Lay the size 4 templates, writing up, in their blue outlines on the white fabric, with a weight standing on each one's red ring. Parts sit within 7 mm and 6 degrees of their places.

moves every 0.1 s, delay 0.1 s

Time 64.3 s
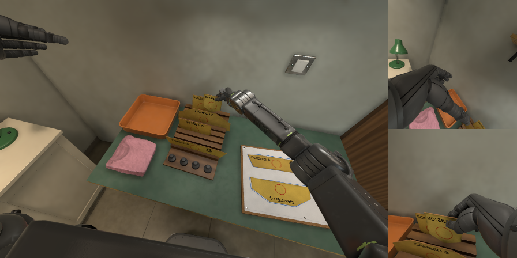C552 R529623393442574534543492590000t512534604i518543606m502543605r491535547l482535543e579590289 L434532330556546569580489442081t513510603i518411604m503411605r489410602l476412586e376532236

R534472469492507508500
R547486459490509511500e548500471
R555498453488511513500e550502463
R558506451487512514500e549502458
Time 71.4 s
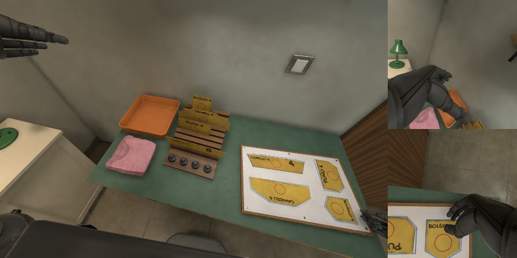C552 R668672278459566563551574456015t512525604i520553606m506553605r492534555l482533550e625580226 L434532330556546569581489442081t513510603i518411604m503411605r489410602l476412586e375532237

R469479509506473496500t500490500i500510500m500510500
R457484513507466494500
R450488515508462493500
R447491516509461493500t500499500
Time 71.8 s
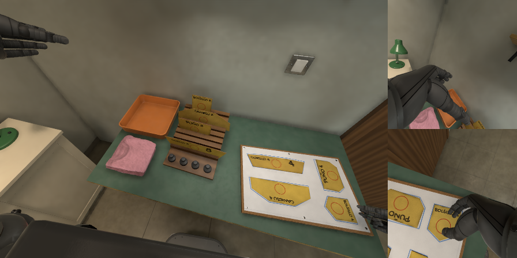C552 R659665281446565553564573476033t512516604i520562606m506562605r492534555l482533550e628570222 L434531330556546569581489442081t513510603i518411604m503411605r489410602l476412586e375532238

R446493516510460492500
R445494516510461492500
R445495516511461491500
R444495517511462491500
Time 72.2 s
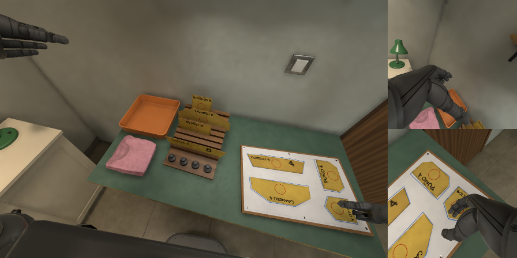C552 R640663286432567531573566516036t512515604i520563606m506563605r492534555l482533550e629565221 L434532330556546569581489442081t513510603i518411604m503411605r489410602l476412586e375532238

R444495517512462490500
R444495517513462489500
R443496517513463488500
R443496516514463488500
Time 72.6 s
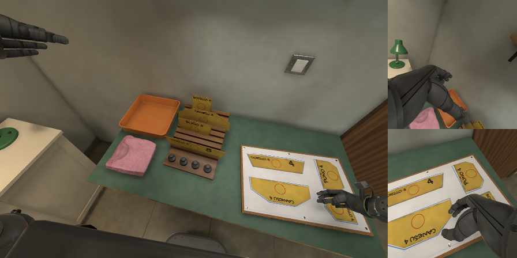C552 R622661291432573509563553557035t512515604i520563606m506563605r492534555l482533550e629565221 L434532330556546569581489442081t513510603i518411604m503411605r489410602l476412586e375532238

R443496516514464488500
R442497515515464487500e497515507
R442497516515465486500e496518508
R442497515516466486500e494522508
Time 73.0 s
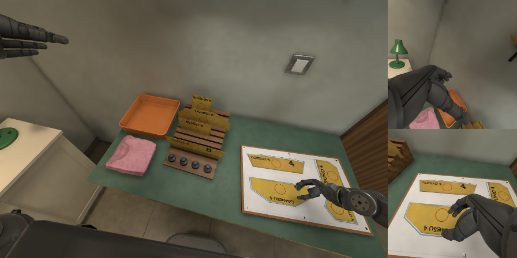C552 R602661297444582493538533587035t512515604i520563606m506563605r492534555l482533550e628570222 L434532330556546569581489442081t513510603i518411604m503411605r489410602l476412586e375532238

R443497515516466485500
R443497514517467485500
R443497514518467484500
R443498513518468483500
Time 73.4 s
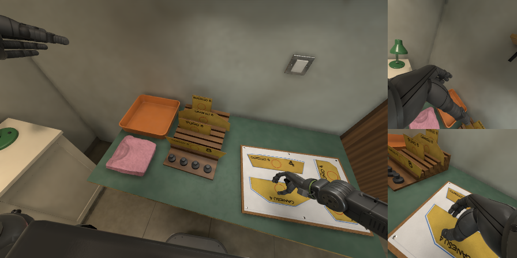C552 R583661302464593491502511599035t512515604i520563606m506563605r492534555l482533550e626579225 L434532330556546569581489442081t513510603i518411604m503411605r489410602l476412586e375532237

R443499513518468483500
R443499513519469482500
R443499513520469482500
R444500513520470481500
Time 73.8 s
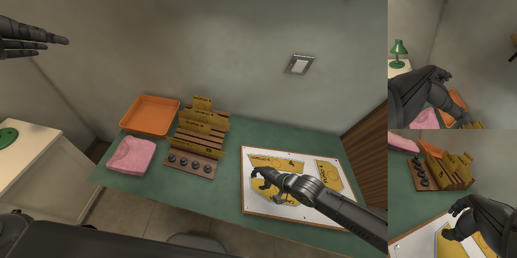C552 R564660308486599502464493593035t512515604i520563606m506563605r492534555l482533550e620591229 L434532330556546569581489442081t513510603i518411604m503411605r489410602l476412586e375532237

R444501513520471481500
R444502513521471481500
R445502514521472481500
R446504514522472480500
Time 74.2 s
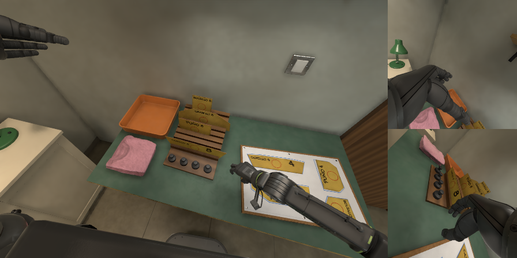C552 R545661313505597524432486571035t512515604i520563606m506563605r492534555l482533550e611602237 L434532330556546569581489442081t513510603i518411604m503411605r489410602l476412586e375532237

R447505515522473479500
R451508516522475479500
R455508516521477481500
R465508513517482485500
